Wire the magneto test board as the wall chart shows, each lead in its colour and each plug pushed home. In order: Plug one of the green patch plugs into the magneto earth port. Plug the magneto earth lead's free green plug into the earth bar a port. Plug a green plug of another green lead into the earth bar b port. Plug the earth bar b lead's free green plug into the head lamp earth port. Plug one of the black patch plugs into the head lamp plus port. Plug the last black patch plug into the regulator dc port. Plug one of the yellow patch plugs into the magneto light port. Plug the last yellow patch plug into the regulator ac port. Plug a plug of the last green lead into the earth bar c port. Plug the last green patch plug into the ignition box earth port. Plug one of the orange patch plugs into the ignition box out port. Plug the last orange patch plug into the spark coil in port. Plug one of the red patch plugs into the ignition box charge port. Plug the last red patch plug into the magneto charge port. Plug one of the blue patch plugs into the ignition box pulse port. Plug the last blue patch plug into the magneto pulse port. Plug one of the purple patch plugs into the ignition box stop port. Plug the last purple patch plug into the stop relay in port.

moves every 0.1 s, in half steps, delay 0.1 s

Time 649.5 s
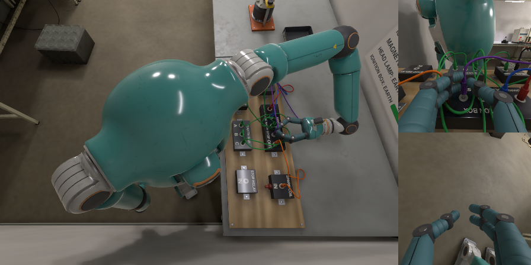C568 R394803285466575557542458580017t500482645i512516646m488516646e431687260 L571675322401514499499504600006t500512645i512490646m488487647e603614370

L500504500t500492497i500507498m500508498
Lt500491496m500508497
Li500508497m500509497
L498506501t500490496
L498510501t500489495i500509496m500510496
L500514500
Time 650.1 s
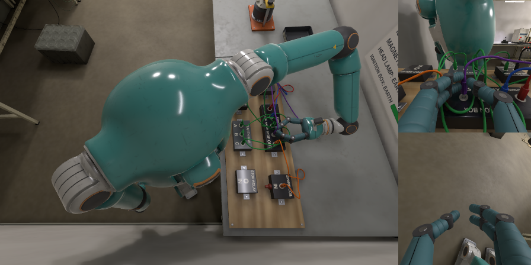C568 R394803285466575557542458580017t500482645i512516646m488516646e431687260 L571675322401514499499504600005t500512645i512491646m488488647e603614370

L501518502t500487495i500510496m500511496
L498520501
L494520501t500490496i500509497m500509497e503508492
L495522503t500495498i500505498m500505498
L495524503t500497499i500504499m500503499
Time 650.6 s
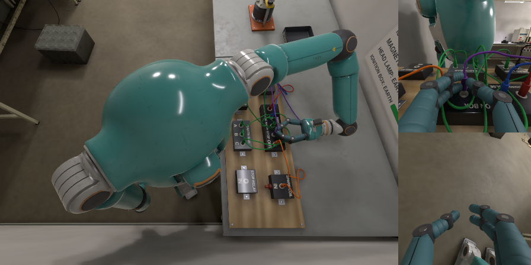C568 R394803285466575557542458580017t500482645i512516646m488516646e430687260 L572677321401513499499504600003t500510645i512491646m488489646e604616368

L495522503
L493520504
hold
Lt500494498i500508497m500505499
hold
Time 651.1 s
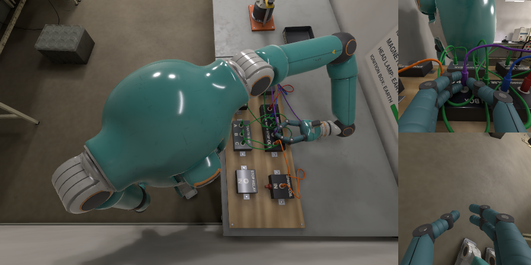C568 R394803285466575557542458580017t500482645i512516646m488516646e431687260 L572680321401514499499504600006t500511645i512487648m488489646e603618368

Lt500492497i500510496m500506498
hold
L495502503t500491496i500511496m500507497
L496500502t500490496
Lt500494497i500508497m500505498
L495500503t500500499i500502498m500499499
Lt500504500i500498499m500496500
Lt500505501i500498499m500496501
L496500502t500505501i500498499m500496501
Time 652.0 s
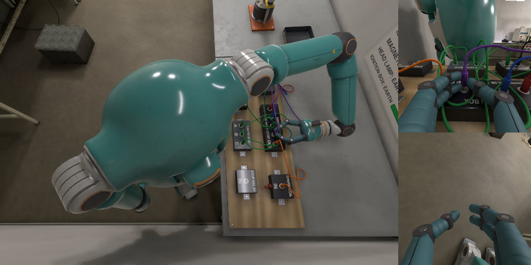C568 R394803285466575557542458580017t500482645i512516646m488516646e431687260 L572680321401514498499504600010t500513645i512486647m488487646e603618368

L498496501t500502501i500499500m500497501
L497482499
L496468500t500496500i500503500m500503500
Lt500495500i500504500m500505500
Lt500495500i500505500m500506500
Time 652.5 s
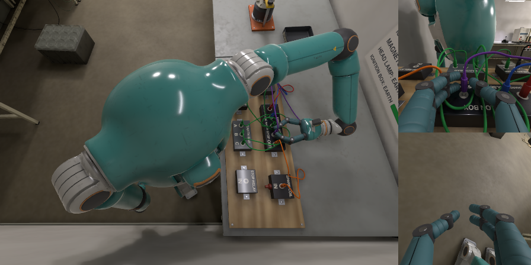C568 R394803285466575557542458580017t500482645i512516646m488516646e431687260 L571675322401514499499504600012t500515646i512486646m488485647e603614369

Li500504500m500500499
L500502500t500500499i500505500m500500499
Lt500500499i500502500
L500502500t500485494i500510496m500513496
L500504500t500472485i500519490m500523490
L500508500t500464476i500527484m500530484
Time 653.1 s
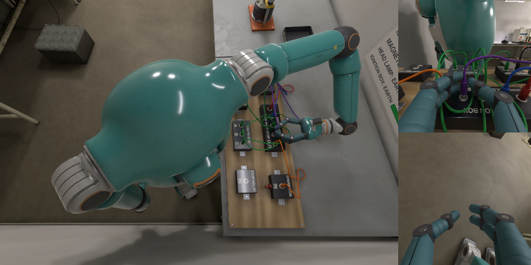C568 R394803285466575557542458580017t500482645i512516646m488516646e431687260 L571675322401514499499504600007t500512645i512490647m488487647e603614369

L502512499
L503518501m500529485
L501522502t500467478
L496524502
L498524501
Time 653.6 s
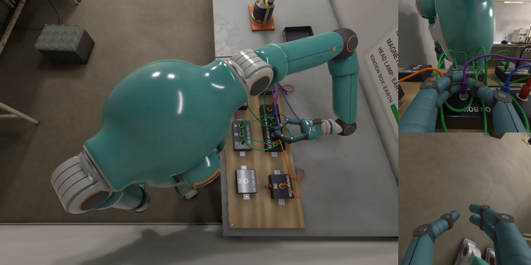C568 R394803285466575557542458580017t500482645i512516646m488516646e430687260 L571677322401513499499504600004t500510644i512490646m488487646e603616369

L501520502
L498518501
L498516501
hold
L498516501
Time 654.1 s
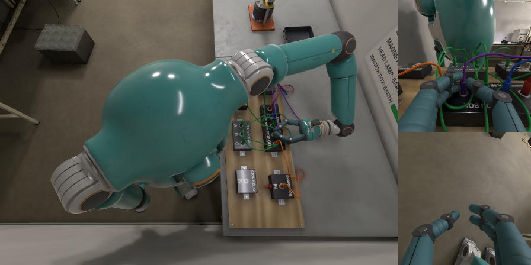C568 R394803285466575557542458580017t500482645i512516646m488516646e430687260 L571679322401513499499504600004t500510644i512490646m488487646e603618368

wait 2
L498508501t500470481i500524487m500526487
L499498503t500483491i500512494m500515494
L505496502t500501499i500499499m500502499
L514494502t500507501i500494500m500497500
L531484500t500508501i500494500m500497500
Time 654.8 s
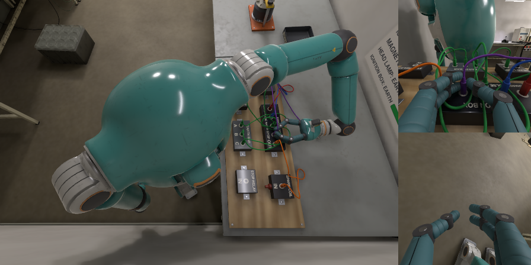C568 R394803285466575557542458580017t500482645i512516646m488516646e431687260 L572678322401514499499504600009t500513645i512488646m488486647e603616369

L546472501499500498500i500495501m500497500
L547460503493502486500t500502500i500498500m500499500
L544452502484504472500
L540448504476508461500
L537448506473510456500
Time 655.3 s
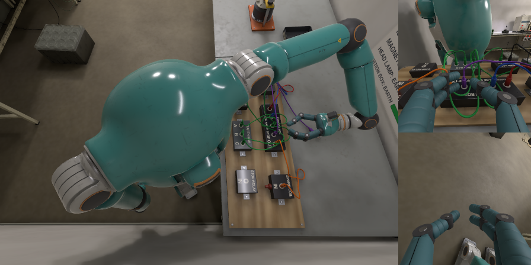C568 R394803285466575557542458580017t500482645i512516646m488516646e431687260 L583669322404528499502512599017t500518645i512484646m488483647e604608369

L535452507472514454500
L535460507474516453500
L535464507475518450500
L533470508476522449500
L534476510479524450500
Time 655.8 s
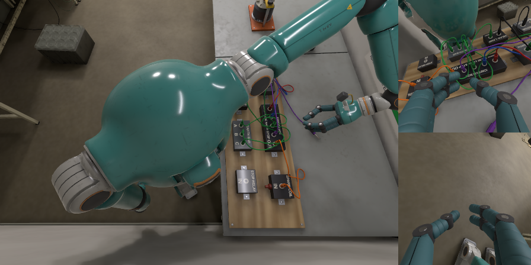C568 R394803285466575557542458580017t500482645i512516646m488516646e431687260 L594658324429570499530531590017t500518645i512484646m488484647e595574372

L537484510479526450500
L537494510482528451500
L535504511486528451500
L537516510488530450500
L538530512492530453500
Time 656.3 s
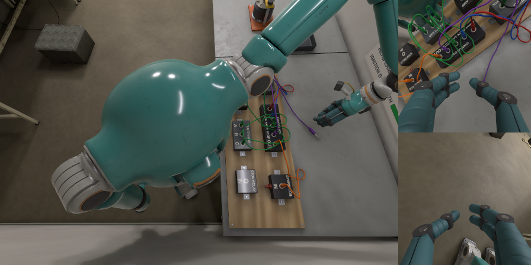C568 R394803285466575557542458580017t500482645i512516646m488516646e431687260 L604657327464593500562524575017t500518645i512484646m488484647e585558372

L535550511495528455500
L531566509498524461500
L523574506497518472500
L515576503498512483500
L510568502
